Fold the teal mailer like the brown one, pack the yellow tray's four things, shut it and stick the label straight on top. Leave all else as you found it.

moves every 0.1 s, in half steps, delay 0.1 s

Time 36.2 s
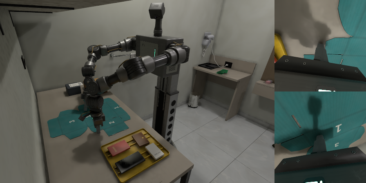C525 R401653486485591461553474419000e408561568 L438655429500600500461500592000e492555436

L486502524494500521500e535506458
L490498516490500542500e577500411
L490494513492490553500e597510401
R503512495 L490492516496478555500e588516422
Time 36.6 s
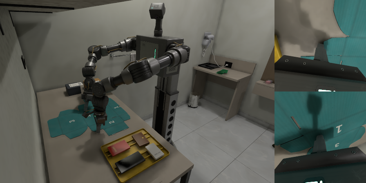C525 R401653487484591461553475419000e408561569 L438654430477597492458497591000e505556423

L490486516502468543500e563516451
L491480518510464528500
L490476519515472519500
L490476519516482513500
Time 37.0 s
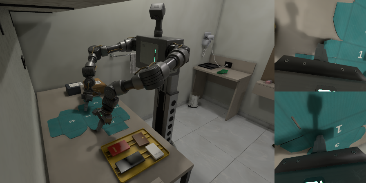C525 R401653487484591461553475419000e408561569 L437651432459590487440484579000e514558416

L488474520516492510500
L485472523516500510500
L480468532515504506500
L472466541513506503500
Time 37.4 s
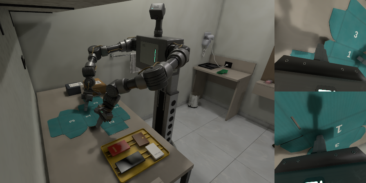C525 R401653487484591461553475419000e408561569 L436645435454589494439473575000e517557413

L464470551507508499500
L461478550502508496500
L459496554501512494500
L457514558501514494500
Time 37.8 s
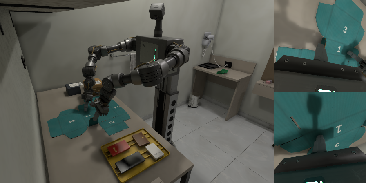C525 R401653487484591461553475419000e408562569 L429640444455589499443472577000e512555417

L462534552499510496500
L469550544
L479554528
L489550515
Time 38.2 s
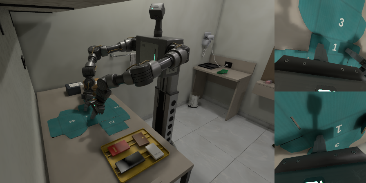C525 R401653487484591461553474419000e408562569 L422649455458591501447474581000e501561428

L495532504
L499516498
hold
hold
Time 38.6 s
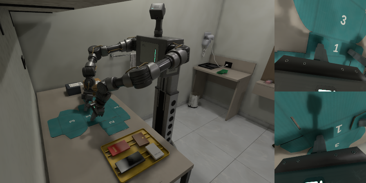C525 R401653487484591461553475419000e408562568 L421652456457590501447474580000e500563429

R502498496
R498484501503498497500
R477476532512494495500
R452474568522488492500
R439486589528486493500
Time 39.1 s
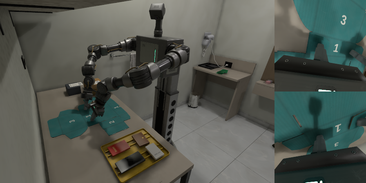C525 R400650489486592464555477420000e407559569 L421652456457590501447473580000e500563429

R436498592529484491500e493462511
R436512589529484491500e498476501
R443522578529484491500
R460534552531486493500
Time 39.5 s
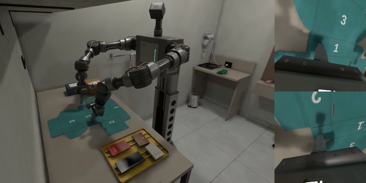C525 R387649508494598481563489423000e405551573 L421652456457590501447474581000e500563429

R481534515529486494500
R506522482519490498500
R517508468504496502500
R513504479483500514500e480506548
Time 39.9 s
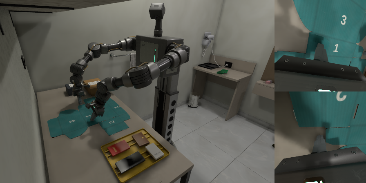C525 R383654512499600500569500428000e411555560 L421652456457590501447473580000e500563429

R509500485462502526500e456508614
R508494488452512529500
R510490487452524524500 L495514504502502499500
R511484485461532512500
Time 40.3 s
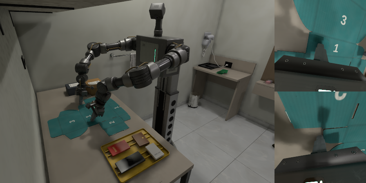C525 R384654512483597481567497426000e404556577 L422652456458591500447475581000e500563429

R511480485470534499500
R513478484478528492500
R512478483482516491500
R513478479484506490500
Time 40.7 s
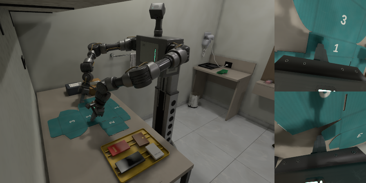C525 R385650511472590466547482414000e402558590 L422652456458591501447474581000e500562429

R515474474485500489500
R523468465490496488500
R528468456494494489500
R532474445499492493500
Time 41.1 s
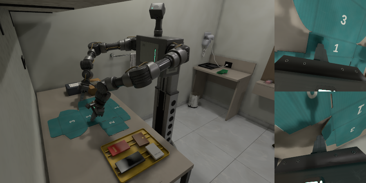C525 R387644508477589460546473415000e402557592 L421652456458591501447475581000e500562429

R533482442502490496500
R536500439506488498500
R537520441506488498500
R534540446504490499500
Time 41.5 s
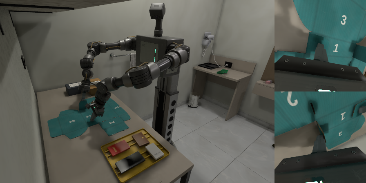C525 R395640497483590460551473418000e403555582 L421652456458591501447474581000e500563429

R525554458
R515554472e516532466
R507548486e510522481
R499530496e505512491
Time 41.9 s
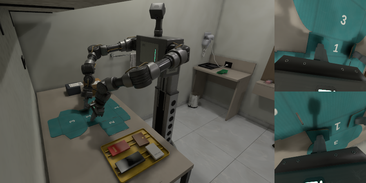C525 R401651487485591461554474420000e407562570 L421652456458591502447474581000e500563429

Re502506499
hold
hold
L497498503
L504484505
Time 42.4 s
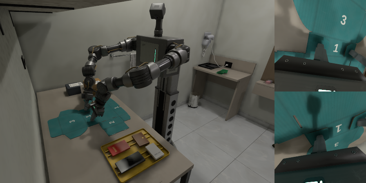C525 R401652487485590460554474420000e407562570 L421652456457590501447474581000e500563429

L533476522499500498500e510474484
L570476538495500497500
L590484550495500497500
L592492551497500497500
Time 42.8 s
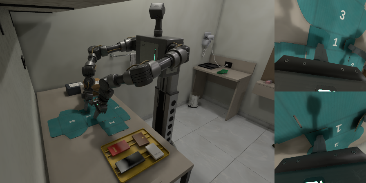C525 R401652487485591460554474420000e407562570 L431647462459591499447477582000e503558425

L587498555
R497510500 L587502561503500500500e509508492
R497498500 L586504564504500502500e503510500
R503484503 L586508564506500501500e496514508
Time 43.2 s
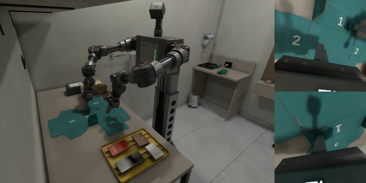C525 R401652487485591460554474420000e407562570 L448646472459591499447477581000e505559423

R528476521506498498500 L578520560
R558474545510494497500 L572534552503500500500
R565480563513494497500 L545536533
R558488577516494497500 L519534513
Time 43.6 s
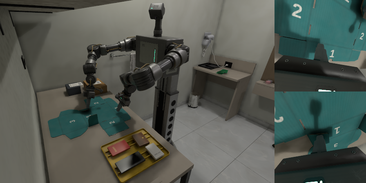C525 R407648491487592464555476420000e406558572 L464650484458591502447474581000e504564425

R542494585516492497500 L501520502
R527500592515492496500 L499514498
R520502600516492494500
R519502601516492494500
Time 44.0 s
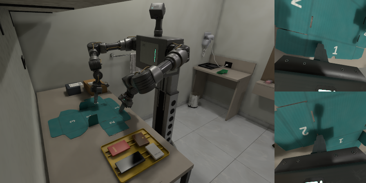C525 R417646511491596474559484421000e403555583 L467653486457590502447473581000e505568426

R520502600516494494500
R521502597516494494500e492486550
R523504590515492496500e494486544
R525512583515492496500
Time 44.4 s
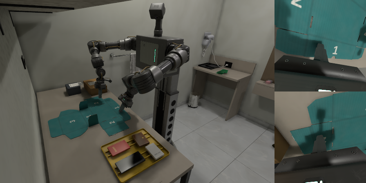C525 R422646532495599484563491423000e401552594 L467653486457590502447473581000e505568426

R531522565516492494500
R531530544516494494500
R519536520516494497500
R508536504515494496500
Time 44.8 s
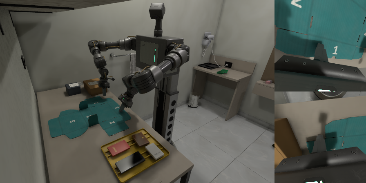C525 R428651544499600494567497425000e402555594 L467653486457590502447474581000e505568426

R510524484510494497500
R515508472501498502500
R514500476480500517500
R507496486462502529500
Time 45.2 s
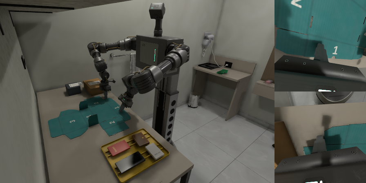C525 R430655542499600500569500427000e402557588 L467653486457590502447474581000e505568426

R508492488450514531500e501532554
R508488488452526524500e503534547
R510484490462534511500e503522529
R511480488473534499500e500508510
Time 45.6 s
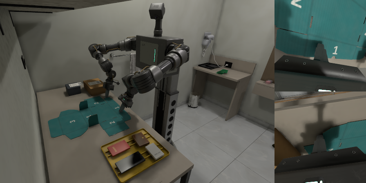C525 R431654541477594473562493422000e402563596 L467653486458591501447474581000e505568426

R511480488481526492500
R510478487484516490500
R512474483485506489500
R515470477487500490500
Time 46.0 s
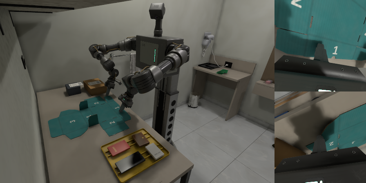C525 R432649540473589464545478413000e402562601 L467653486458591501447474581000e505568426

R520468468491496489500
R527466460495494491500
R531472446501492494500
R534484444505490496500
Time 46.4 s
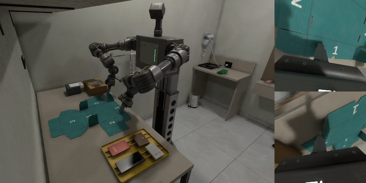C525 R437642534479589459546472416000e402558594 L467653486458591501447474581000e505568426

R536502439506488498500
R536520439506486498500
R532540448
R524552460e520542455
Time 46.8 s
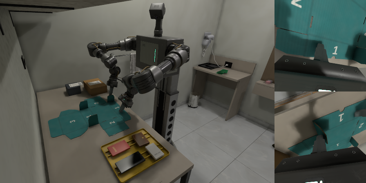C525 R444643522484591461553474419000e405559577 L467653486458591502447474581000e505568426

R514552476
R505546488
R501528494
hold
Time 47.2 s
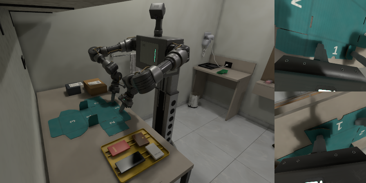C525 R447652517484591461553474419000e407566575 L467653486458591502447474581000e505568426

R499512498
hold
L497510503
L497498503
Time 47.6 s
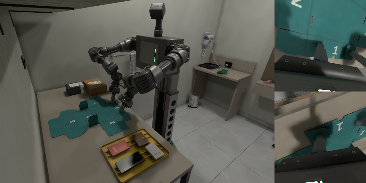C525 R447652517484590460553474419000e407566574 L467653486457590501447474581000e505568426

L500484497500502497500
L524476470500506487500
L550476435497512477500
L564486411497514471500e561448439
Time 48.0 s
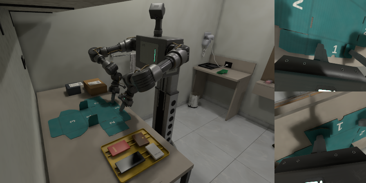C525 R447652517485590460553474419000e407566574 L469650484461592502448476582000e505564424

L563496404496516470500
L559510405496516470500
L552522413496516470500
L532532445496514470500
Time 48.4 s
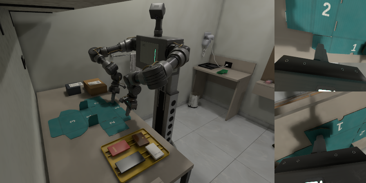C525 R447652517484591460553474419000e407566574 L483650463483599502455491589000e521556411

L508534478496514473500
L486522511498510481500
L478508526497504497500
L482502522493500524500
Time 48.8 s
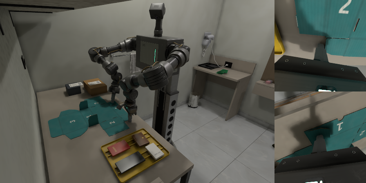C525 R447652517485591461553474419000e407566574 L486655458499600500461499592000e516557414

L487498516490496547500
L490494516493486558500e538528484
L491490518498474554500e533534486
L491486518505466540500
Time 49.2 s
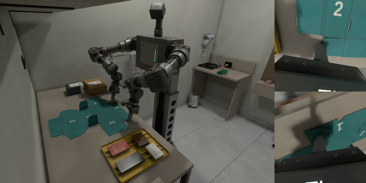C525 R447652517484591461553475419000e407566574 L484654460470595491456495590000e520562412

L492480519512466527500
L491478520516474516500
L488476520517484512500
L485474523516494510500
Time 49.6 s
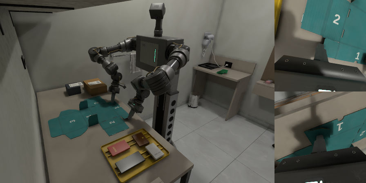C525 R447652517484591461553475419000e407566574 L484650462458590488440482578000e522562412

L482470525518500509500
L477468535515504506500
L470468545511506501500
L461472553506508498500
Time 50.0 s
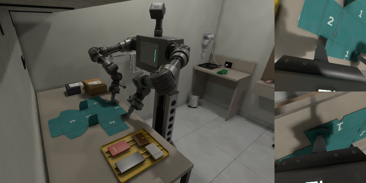C525 R447652517484591461553475419000e407566574 L482644465454589495440473575000e525560410

L461482553502508496500
L459502554501512494500e431488549
L459520557501514494500
L464538548
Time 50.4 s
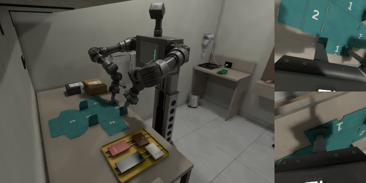C525 R447652517484591461553474419000e407566574 L473641478457590501446473580000e507556421

L472552539
L484554524500500500500
L490544510
L497526503
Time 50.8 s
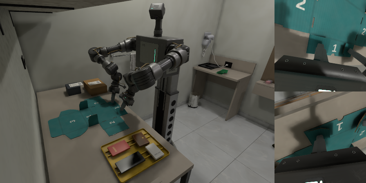C525 R447652517485591461553474419000e407566574 L469650485458591502447474581000e504564425

hold
hold
L497496500
L492480496
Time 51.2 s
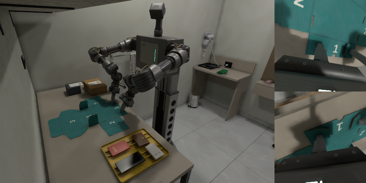C525 R447652517484591461553474419000e407566574 L468652486457590502447474581000e504566426

L458474483503502497500
L422480471509502495500e516474479
L400488479516504497500e514484483
L393494500523506499500
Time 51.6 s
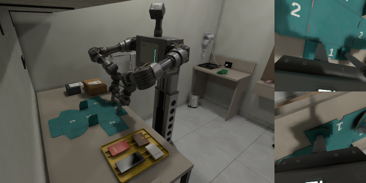C525 R447652517484591460553474419000e407566574 L458648482460591506448472580000e505561423

L390498524527506501500
L393502539527506504500
L392502545527506504500
L396506544524504504500
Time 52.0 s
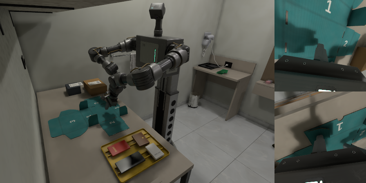C525 R447652517484591461553474419000e407566574 L438647487460589522451459577000e503564426

L407518538521504503500
R500510497 L425532531518504503500
R500498497 L457532517
R499478498502500499500 L485526507504500502500
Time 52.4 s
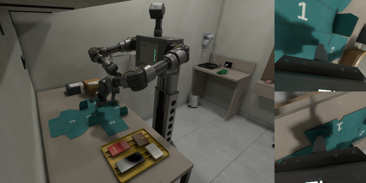C525 R447652517485591461553474419000e407566574 L418652495459583537454446571000e495572439

R497442503510498497500 L498514501
R493416511521500493540
R484416518527508488540
R479434522528524484540
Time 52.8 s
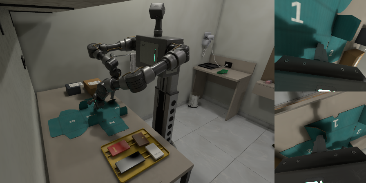C525 R446639518488594469552480417009e406549569 L417653496458582538455445570000e495573439

R481460518522554482540e505438488
R490486513512582483540e512444474
R495498509509596485540e511464475
R495500509509600485500e507480484
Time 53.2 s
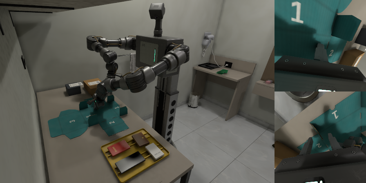C525 R444633522491598484518486403059e407539567 L417653496458582538455445570000e495573439

R496502508509600485500
R495504509507598486500
R498504510507598486500
R498502507507592486500
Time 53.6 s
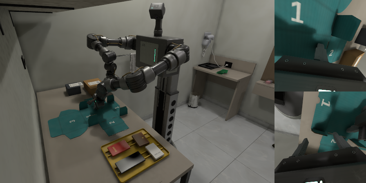C525 R443633524495600496448493415085e408538565 L417653496458582538455445570000e495573439

R498502504504560492500
hold
R498502501500504500500
R500500500
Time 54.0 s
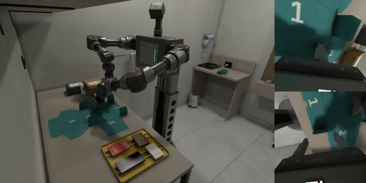C525 R443633525500600500416499445085e407540567 L417653496458582538455445570000e495573439

hold
R499506498
R497534500e500522497
R496562501e501542494 Le497498503
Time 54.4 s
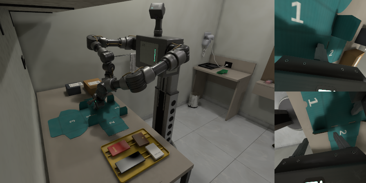C525 R443633525500600500416499446085e407540567 L417653496458582538455445570000e495573439

R497574500
R497568500
R493544498
R485512491
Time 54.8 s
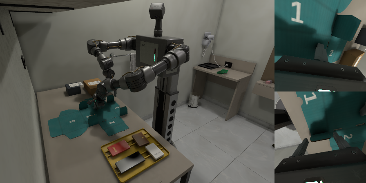C525 R442647525500600500416500446085e408550566 L417653496458582538455445570000e495572439

R481486487
R480470485
R473460483
R468458480
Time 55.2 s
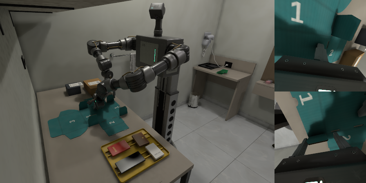C525 R440646523500600500416500445085e407549566 L416653496458582538455445570000e495572439

R460464473
R455468470
R449476467
R446486466e505480491
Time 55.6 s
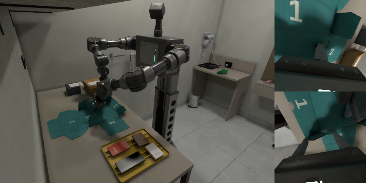C525 R432638518501600500416501445086e407542567 L416653495458582538455445570000e495572439

R445498465
R448510468
R453520471
R461528475 L505508503
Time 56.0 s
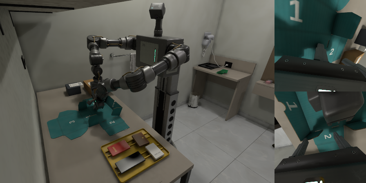C525 R422636511501600500416501445085e408541564 L416653495457582538455445570000e495572439

R476524486 L505494503
R492518496 L511478501
L534454490
L557436481
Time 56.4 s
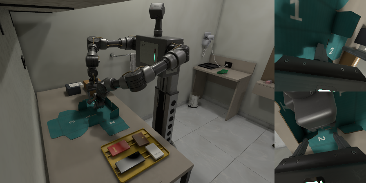C525 R417638508501600500416501446084e409542562 L417651495458583538455445570000e495571438

L570436497494494508500
L572446524488486517500
L570456551485482523500
L566460565484480524500e481492515
